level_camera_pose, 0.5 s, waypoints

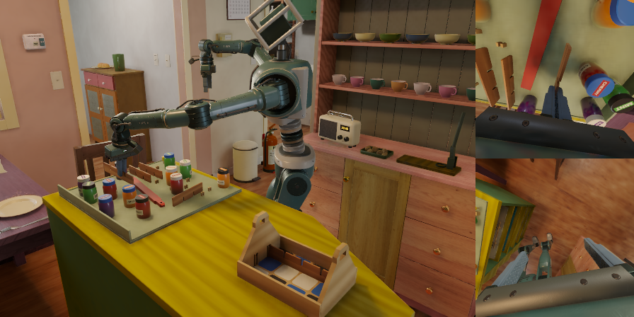R -159 323 1946, 0 100 0, 10 0 100, 110. L -454 542 1338, -15 98 14, -69 0 -72, 3. Base. Camera 624, 0 34 94, 100 1 0
R460581736500600500510500600110 L386635585485598514431500428003 B500500500

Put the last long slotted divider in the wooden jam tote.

L397616568490598519412500452000
